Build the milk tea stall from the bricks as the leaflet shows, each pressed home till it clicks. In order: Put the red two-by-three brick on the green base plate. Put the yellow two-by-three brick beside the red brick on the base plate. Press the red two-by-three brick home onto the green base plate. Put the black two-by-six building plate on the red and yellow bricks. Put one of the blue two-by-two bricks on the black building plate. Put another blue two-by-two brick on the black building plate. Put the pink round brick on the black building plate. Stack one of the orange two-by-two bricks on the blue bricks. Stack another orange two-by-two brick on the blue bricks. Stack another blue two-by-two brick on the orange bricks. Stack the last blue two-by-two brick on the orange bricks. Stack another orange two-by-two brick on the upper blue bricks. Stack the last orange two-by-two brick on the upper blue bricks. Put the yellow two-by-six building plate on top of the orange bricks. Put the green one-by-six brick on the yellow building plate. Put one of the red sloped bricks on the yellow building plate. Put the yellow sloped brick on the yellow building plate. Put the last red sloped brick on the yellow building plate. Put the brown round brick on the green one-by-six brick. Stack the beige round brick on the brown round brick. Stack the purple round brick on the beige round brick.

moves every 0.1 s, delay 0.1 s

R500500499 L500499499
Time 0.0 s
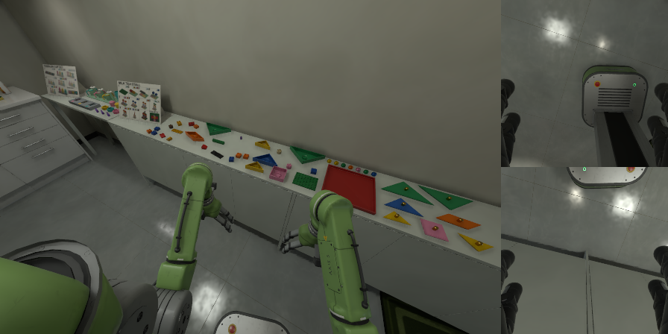C544 R550647303500600500402500519126t518426647i518574647m482574647r482426647e552612231 L465647329500600500598500481126t518574647i518426647m482426647r482574647e456611257

B501501500
R500499499 B502504499
B504508499
B507512498
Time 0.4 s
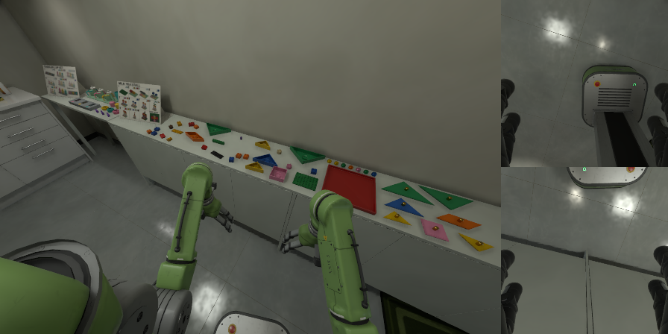C544 R549647303500600500402500519126t518426647i518574647m482574647r482426647e552612232 L465647329500600500598500481126t518574647i518426647m482426647r482574647e456611258

B510516497
B512520496
B514524496
B516528495
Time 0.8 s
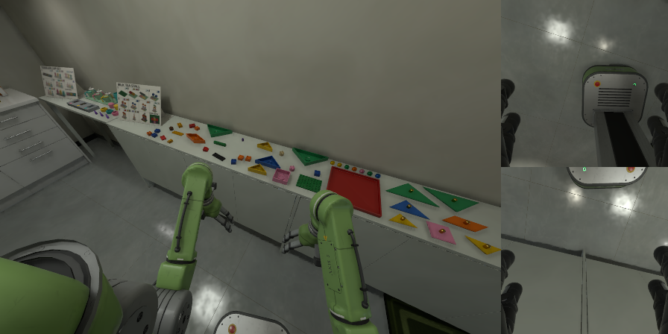C544 R549647303500600500402500519126t518426647i518574647m482574647r482426647e553612231 L465647329500600500598500481126t518574647i518426647m482426647r482574647e457611257

B518532494
B520535494
B523538494
B525542493
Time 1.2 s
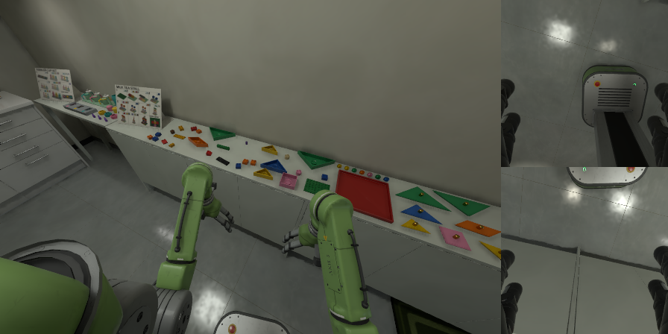C544 R550647303500600500402500519126t518426647i518574647m482574647r482426647e553612230 L465647329500600500598500481126t518574647i518426647m482426647r482574647e457611256

B526545492
B528548491
B530550491
B531553491
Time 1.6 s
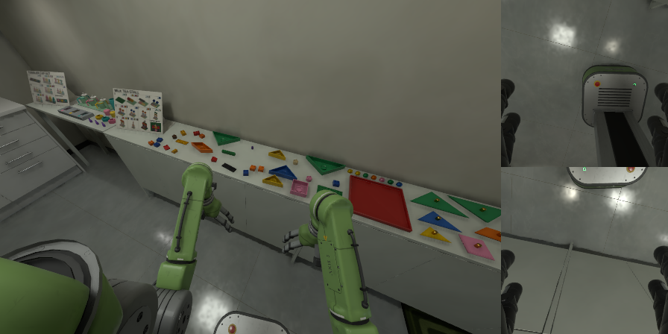C544 R550647303500600500402500519126t518426647i518574647m482574647r482426647e554612230 L465647329500600500598500481126t518574647i518426647m482426647r482574647e458611255

B532555490
B534558490
B535560489
B536561489
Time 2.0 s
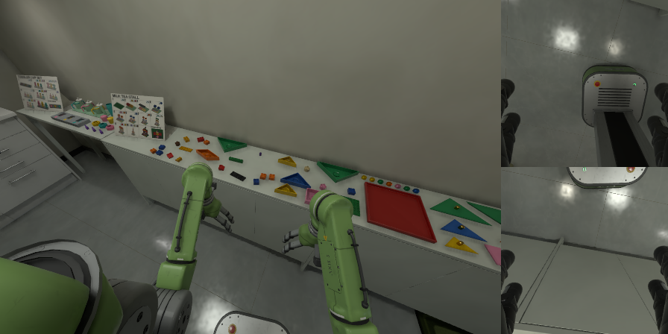C544 R549647303500600500402500519126t518426647i518574647m482574647r482426647e554612230 L465647329500600500598500481126t518574647i518426647m482426647r482574647e458611255

B537562489
B538564489
B538565489
B539566488
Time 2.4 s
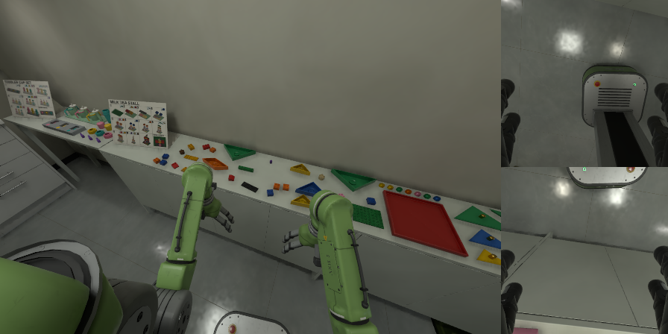C544 R550647303500600500402500519126t518426647i518574647m482574647r482426647e555612229 L465647329500600500598500481126t518574647i518426647m482426647r482574647e459611255

B539567488
B540567488
B540567488
B539566488
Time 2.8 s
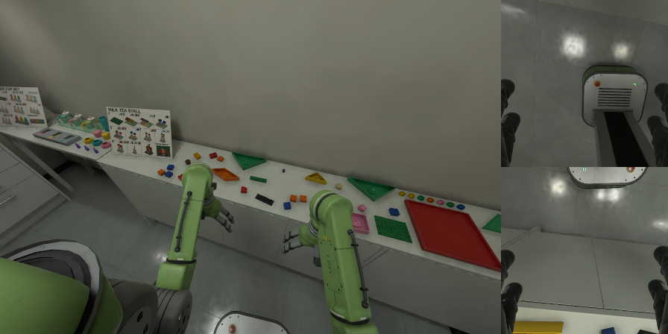C544 R550647303500600500402500519126t518426647i518574647m482574647r482426647e555612229 L465647329500600500598500481126t518574647i518426647m482426647r482574647e459611255

B538565489
B538565489
B538564489
B537563489
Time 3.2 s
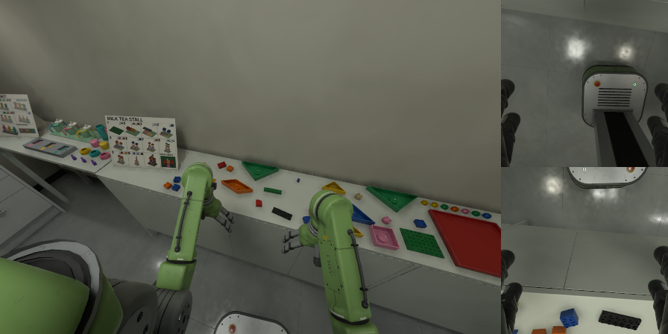C544 R550647303500600500402500519126t518426647i518574647m482574647r482426647e555612229 L465647329500600500598500481126t518574647i518426647m482426647r482574647e459611255

L500500499 B536561489
B536560489
B534558490
B533556490
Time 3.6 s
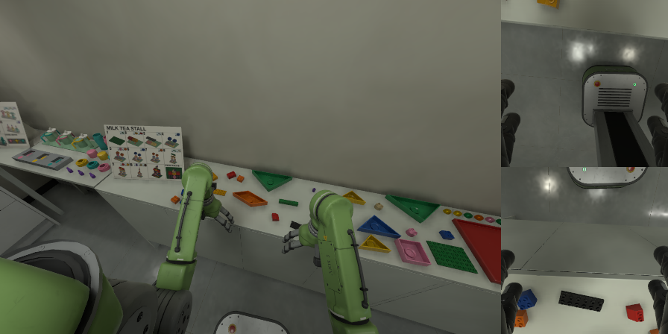C544 R550647303500600500402500519126t518426647i518574647m482574647r482426647e555612229 L465647329500600500598500481126t518574647i518426647m482426647r482574647e459611255

B531553490
B530551491
B528548492
B527545492
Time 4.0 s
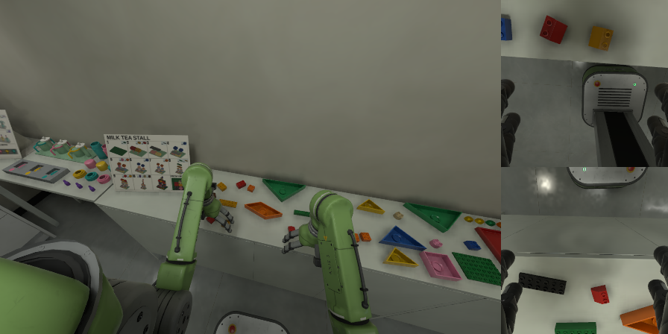C544 R550647303500600500402500519126t518426647i518574647m482574647r482426647e555612229 L465647329500600500598500481126t518574647i518426647m482426647r482574647e459611255

B525542492
B523539493
B521536494
B519532495
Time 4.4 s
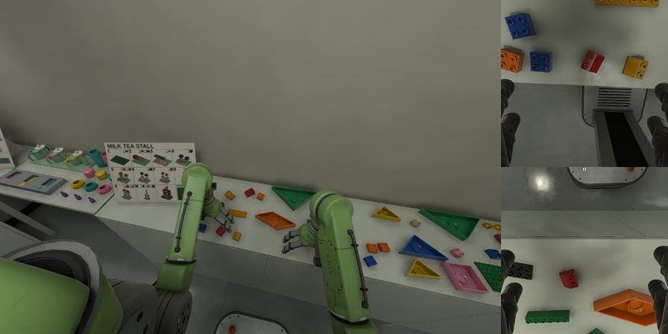C544 R550647303500600500402500519126t518426647i518574647m482574647r482426647e554612229 L465647329500600500598500481126t518574647i518426647m482426647r482574647e458611255

B516528495
B514524495
B512521496
B510517497
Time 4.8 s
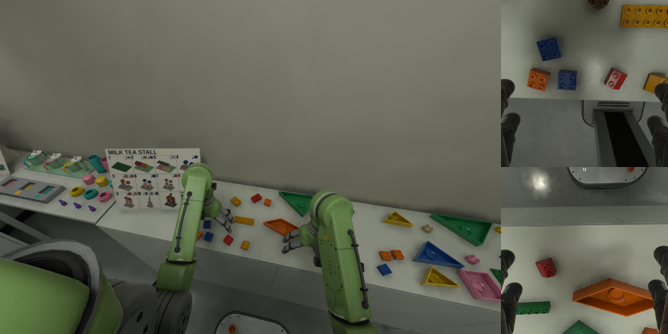C544 R550647303500600500402500519126t518426647i518574647m482574647r482426647e554612230 L465647329500600500598500481126t518574647i518426647m482426647r482574647e458611256

B507513498
B505509499
hold
hold
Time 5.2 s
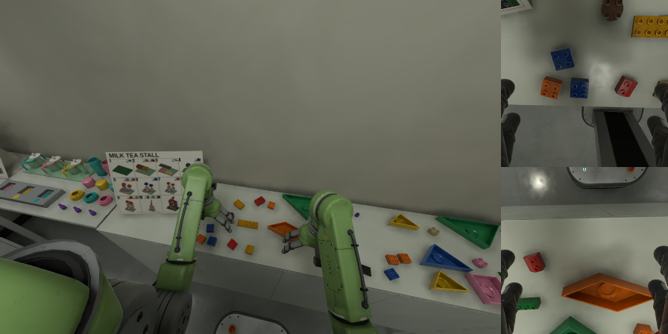C544 R550647303500600500402500519126t518426647i518574647m482574647r482426647e553612230 L465647329500600500598500481126t518574647i518426647m482426647r482574647e457611257

hold
hold
hold
R499500500
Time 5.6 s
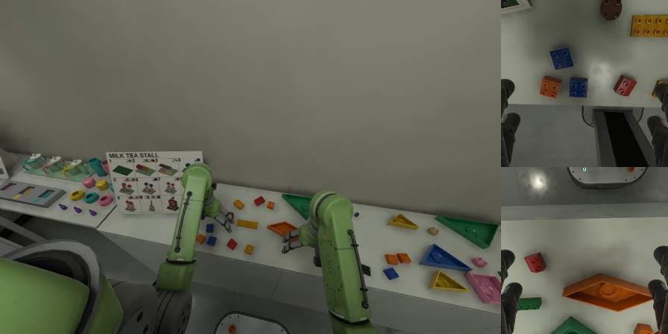C544 R549647303500600500402500519126t518426647i518574647m482574647r482426647e552612232 L465647329500600500598500481126t518574647i518426647m482426647r482574647e456611258

hold
hold
hold
hold
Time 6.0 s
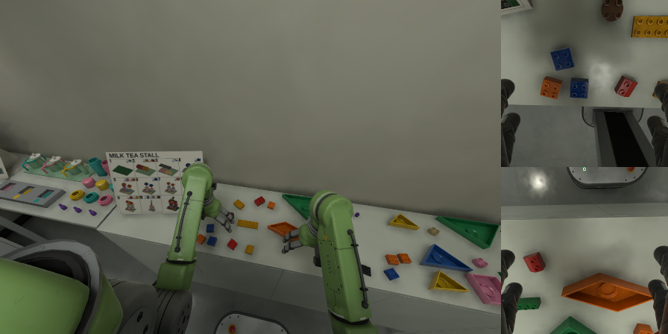C544 R550647303500600500402500519126t518426647i518574647m482574647r482426647e552612231 L465647329500600500598500481126t518574647i518426647m482426647r482574647e456611257

R496501507501502500500t500505500i500495500m500495500r500505500
R490502517501505500500t500511500i500489500m500489500r500511500
R485504527502509499500t500512500i500489500m500489500r500511500
R481505535503512499500t500510499i500489499m500489499r500511499
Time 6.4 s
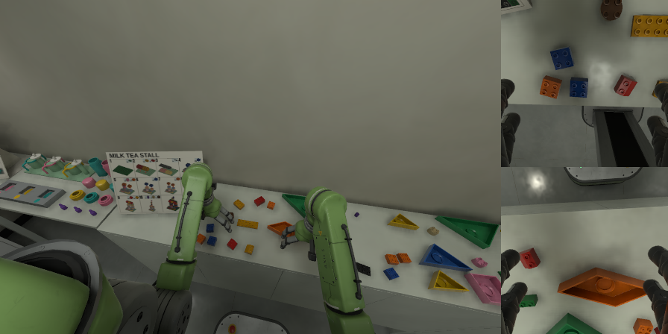C544 R547648308500600501403500524116t518434647i518566647m482566647r482434647e552613235 L465647329500600500598500481126t518574647i518426647m482426647r482574647e456611258

R476506543504514499500t500507500i500489500m500489500r500511500e492507538
R474506547504516499500t500505500i500489500m500489500r500511500e490500539
R473506548505517499500t500505500i500488500m500488500r500512500e488497540
R473506548505517499500t500506500i500489500m500489500r500511500e486500541 Le500499500
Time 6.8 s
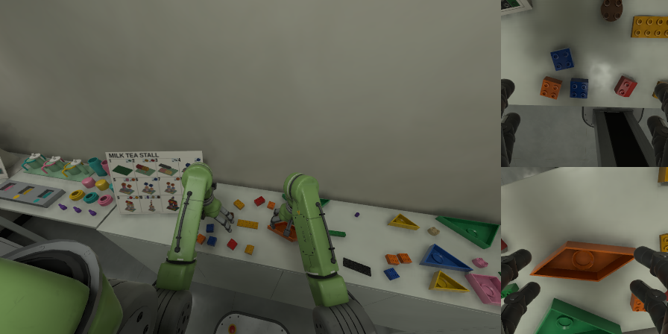C544 R537651327503600504410501544094t518443647i518553647m482553647r482447647e549615251 L465647329500600500598500481126t518574647i518426647m482426647r482574647e456611257

R473506548505517499500t500507500i500489500m500489500r500511500e484501543
R473506549505517499500t500508500i500488500m500488500r500512500
R473506549505517498500t500509500i500488500m500488500r500512500
R473506548505516498500t500509500i500488500m500488500r500512500
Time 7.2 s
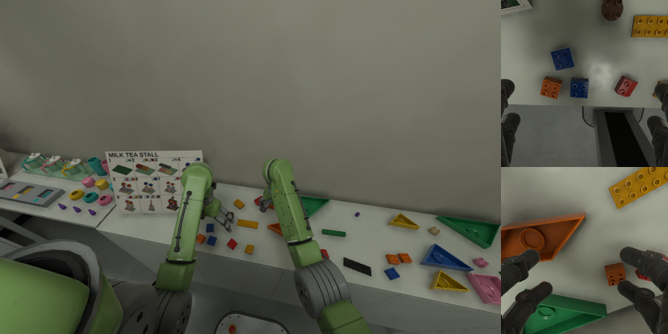C544 R526653348508599507424502565072t518452647i518540647m482540647r482460647e542613270 L465646329500600500598500481126t518574647i518426647m482426647r482574647e456611257

R476505543505514498500t500509500i500495500m500495500r500505500
R479504537504513499500t500510500i500495500m500495500r500505500
R484503529504511499500t500512500
R488503522503508500500t500503500i500492499m500492499r500508499
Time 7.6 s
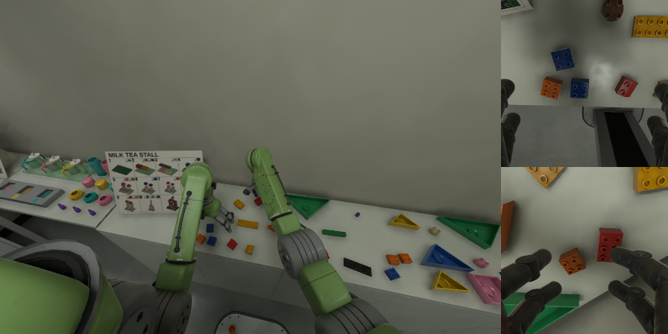C544 R517656365513599508440502580052t518464647i518531647m482531647r482469647e533608286 L465646328500600500598500481126t518574647i518426647m482426647r482574647e456611256

R492502515502504500500t500511497i500480494m500480494r500520494
R496501509502502500500t500503500i500499500m500499500r500501500
R499500503i500505501m500505501r500495501
R500500500
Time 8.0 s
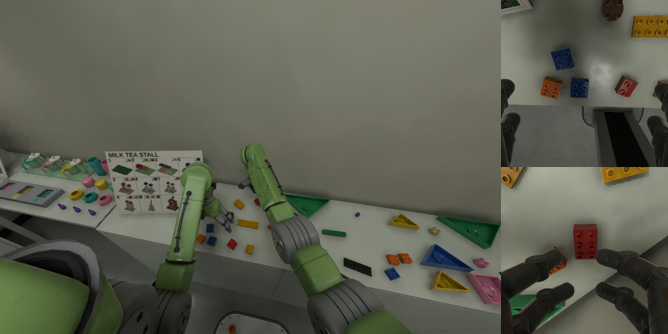C544 R514657372515598509445501583033t518472646i518521645m482521645r482479645e530603293 L465646328500600500598500481126t518574647i518426647m482426647r482574647e456611256

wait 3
R501499499
hold
R502498498
hold
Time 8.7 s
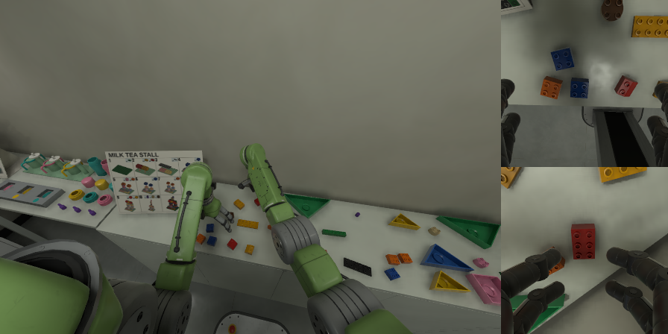C544 R513657372515598510444500583042t518471647i518529647m482529647r482471647e530604293 L465646328500600500598500481126t518574647i518426647m482426647r482574647e456610257

hold
hold
R501506499
R501513499
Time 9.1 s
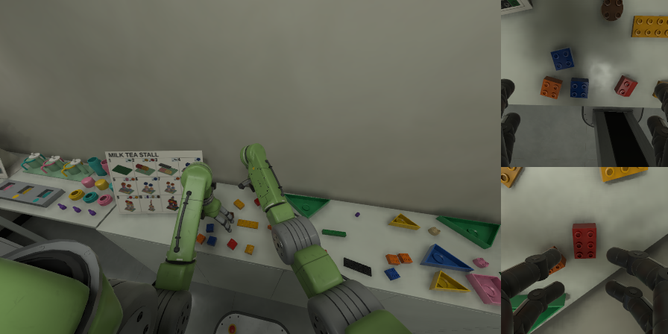C544 R514657372514598510444500583042t518471647i518529647m482529647r482471647e530604293 L465646328500600500598500481126t518574647i518426647m482426647r482574647e456610257

R501516499
R501515500
R501515499
R501515499
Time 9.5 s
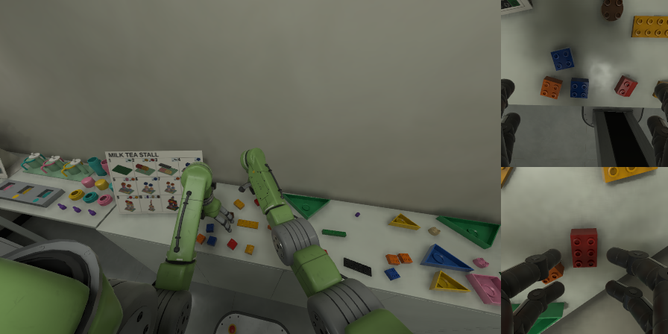C544 R514663372515598509445500583042t518471647i518529647m482529647r482471647e530606293 L465646328500600500598500481126t518574647i518426647m482426647r482574647e456610257

R501515499
R501514499
R501511499
R501508498
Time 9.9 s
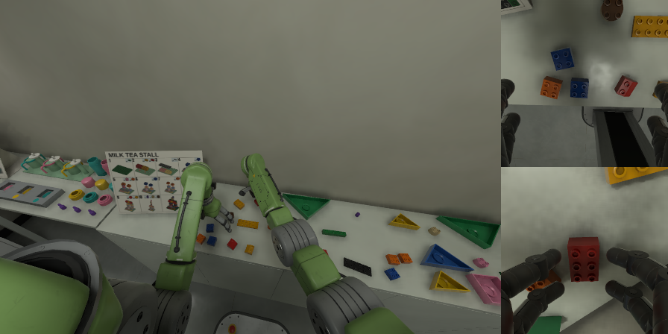C544 R514670372515598509445500583042t518471647i518529647m482529647r482471647e530608293 L465646328500600500598500481126t518574647i518426647m482426647r482574647e456610257

R501505498
R501504499
hold
hold
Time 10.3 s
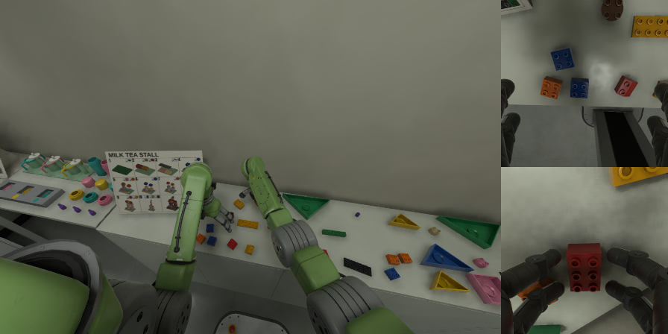C544 R514673372515598510444500583042t518471647i518529647m482529647r482471647e530609293 L465646328500600500598500481126t518574647i518426647m482426647r482574647e456610257

R500499498
hold
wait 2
Rt500506500i500495500m500495500r500505500
Rt500512500i500489500m500489500r500511500
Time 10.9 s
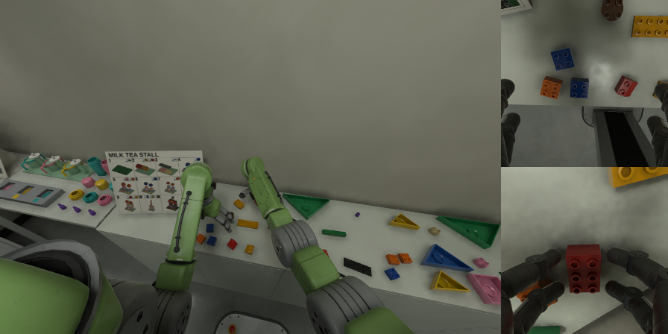C544 R514673372515598510444500583042t518471647i518529647m482529647r482471647e530609293 L465646328500600500598500481126t518574647i518426647m482426647r482574647e456610257

Rt500512500i500488500m500488500r500512500
Rt500505500i500492500m500492500r500508500
Rt500510496i500485495m500486495r500514495
Rt500520490i500471486m500472486r500528486
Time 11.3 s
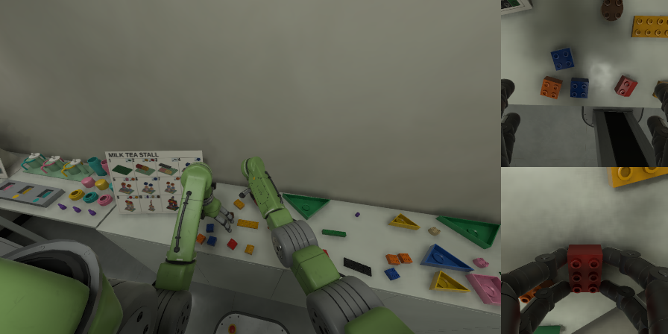C544 R514673372514598510444500583028t518479648i518523648m482522648r482478648e530609293 L465646329500600500598500481126t518574647i518426647m482426647r482574647e456610257

Rt500528485i500461477m500462478r500538478
R501499499i500462478m500463479r500537479
R501498499i500463479r500536480
R501495499t500526487i500463480
R501490499
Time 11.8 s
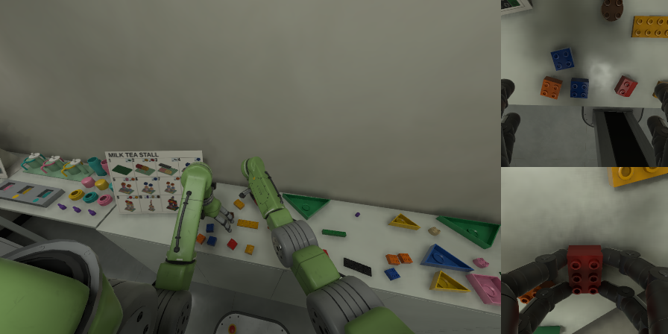C544 R514673372515598510444500583025t518480646i518521646m482521646r482480646e530609293 L465646328500600500598500481126t518574647i518426647m482426647r482574647e456610257

R501485498
R501481498
R500477499
R501478499
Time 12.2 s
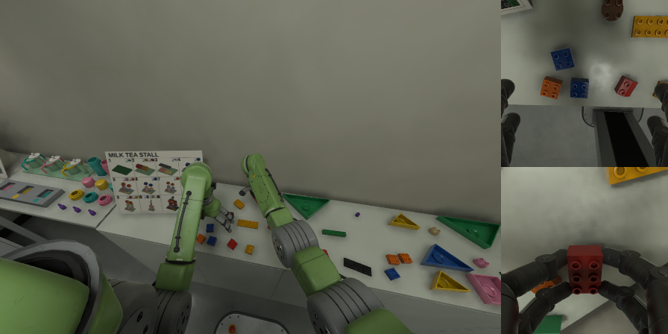C544 R514667372514598510445500583025t518480646i518521646m482521646r482480646e530608292 L465646328500600500598500481126t518574647i518426647m482426647r482574647e456610257

R501483499
R501489499
hold
hold
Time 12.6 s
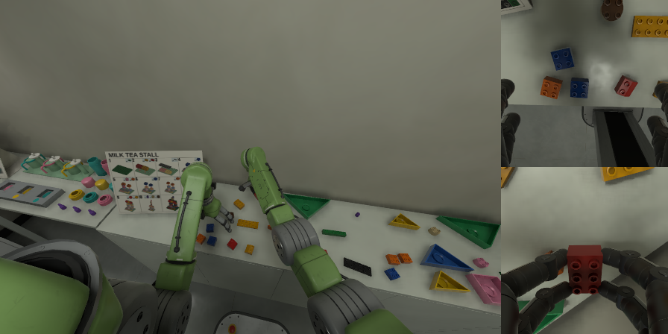C544 R514660372514598510444500583025t518480646i518521646m482521646r482480646e530605293 L465646328500600500598500481126t518574647i518426647m482426647r482574647e456610257

hold
B500497500
B500490500
B500479500
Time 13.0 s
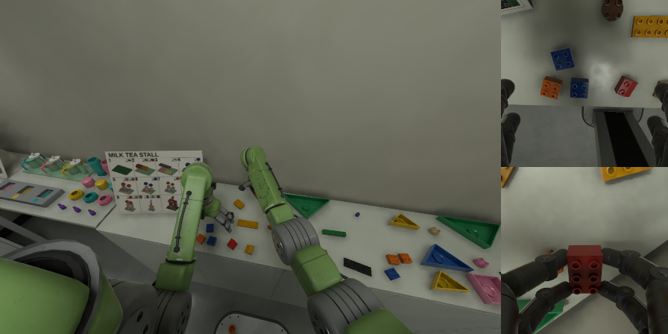C544 R514660372515598510444500583025t518480646i518521646m482521646r482480646e530605293 L465646328500600500598500481126t518574647i518426647m482426647r482574647e457610257

B500467500
B499456500
B499447499
B499441499
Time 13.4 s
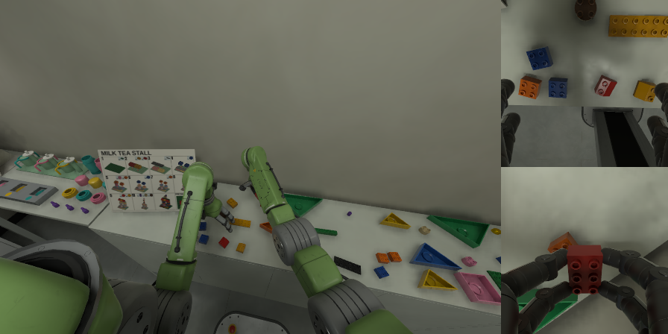C544 R516660372515598510444500583025t518480646i518521646m482521646r482480646e533605292 L467646328500600500598500481126t518574647i518426647m482426647r482574647e459610256

B500437499
B499435500
R499499499 B499434500
B499436500
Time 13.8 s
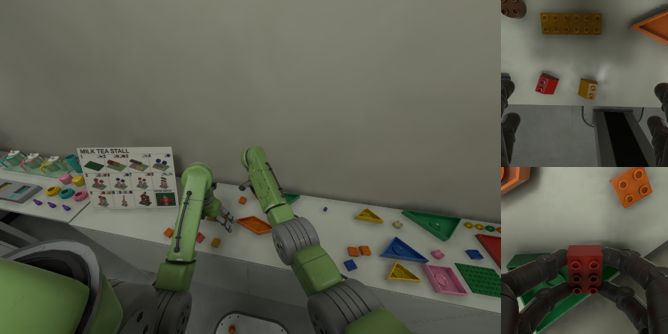C544 R514660372514598510445500583025t518480646i518521646m482521646r482480646e530605293 L465646329500600500598500481126t518574647i518426647m482426647r482574647e456610257

B500440499
B500446499
B500453499
B499463500
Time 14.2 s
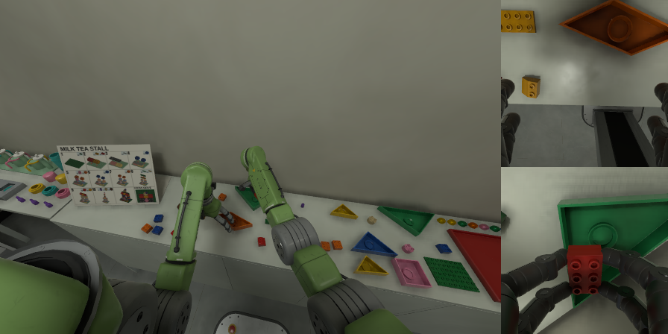C544 R513660372514599510444500583025t518480646i518521646m482521646r482480646e529605293 L464646329500600500598500481126t518574647i518426647m482426647r482574647e455611257

B499474500
B500485500
hold
hold
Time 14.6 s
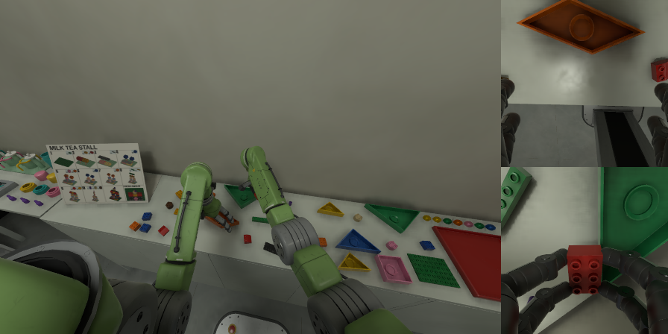C544 R513660372514599510444500583025t518480646i518521646m482521646r482480646e528605293 L464646329499600500598501481126t518574647i518426647m482426647r482574647e454611257

hold
hold
hold
hold
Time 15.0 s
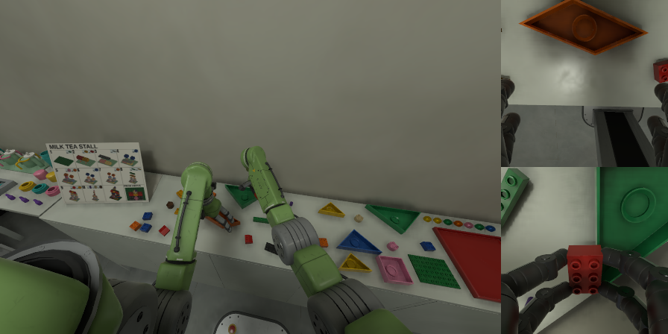C544 R514660372515598510444500583025t518480646i518521646m482521646r482480646e531605293 L465647328500600500598500481126t518574647i518426647m482426647r482574647e457610256

R511497494500501500500
R521496490500502500500
R533497485500504500500
R544498481500506500500
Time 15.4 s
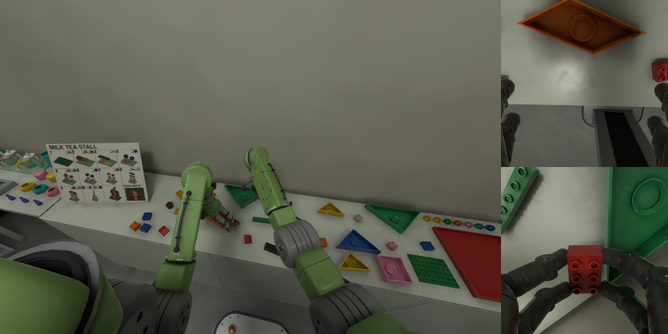C544 R518659370514598510446500584025t518480646i518521646m482521646r482480646e532607291 L465646328500600500598500481126t518574647i518426647m482426647r482574647e456610257

R553500477500507500500
R559500475499507500500
R561500474499507500500
R561500474499508499500
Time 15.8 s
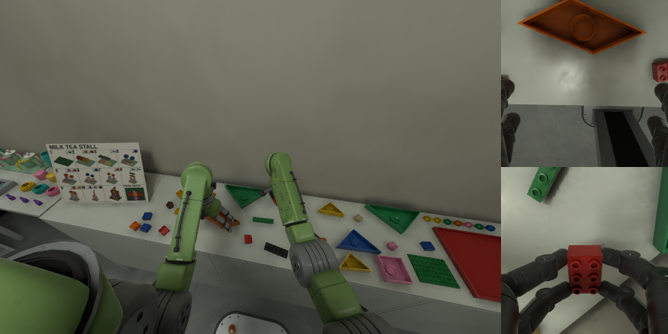C544 R539659361515599509453499588025t518480646i518521646m482521646r482480646e543615282 L465646329500600500598500481126t518574647i518426647m482426647r482574647e456610257

R560500474499508499500
R559500475499508499500
R560500475499508499500
R560500474499508499500e520502484
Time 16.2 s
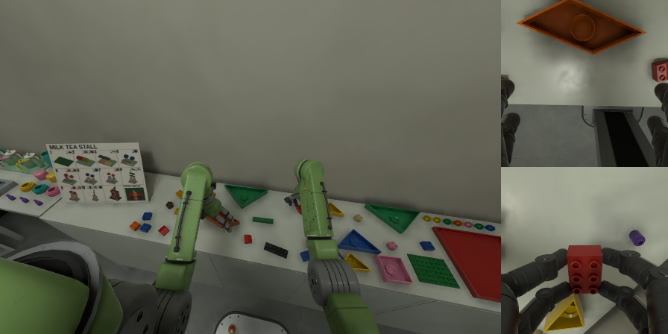C544 R564659350515599507464499593025t518480646i518521646m482521646r482480646e553620272 L465646329500600500598500481126t518574647i518426647m482426647r482574647e456610257

R560500474500508500500e519500484 Le500501501
R560500474500508500500
R560500474499508499500
R560500475499507499500
